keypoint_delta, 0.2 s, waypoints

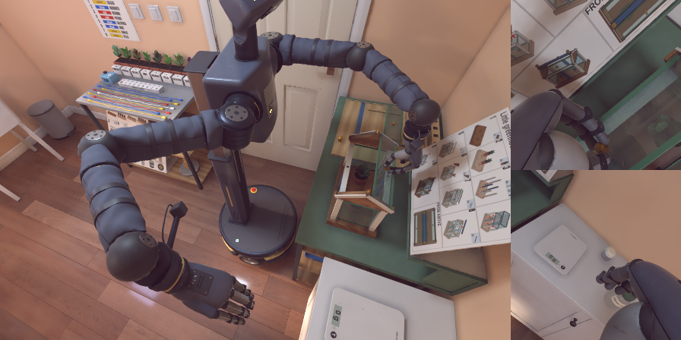R -113 555 111, 0 100 0, 96 0 -26, 96, tips 15 -12 123, 21 106 124, 4 106 125, -13 107 122, -28 104 102. L 406 681 513, -48 86 20, -75 -52 41, 6, tips 15 -35 124, 23 -56 125, 6 -57 125, -10 -43 56, -22 -42 50. Base. Camera 913, -6 79 61, 100 8 0

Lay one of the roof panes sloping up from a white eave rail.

R501500500500500500500500500t500500500i500500500r500500500 L500500501497498501504503497t500502500i500497500m500497500r500501500l501502502 B500500500
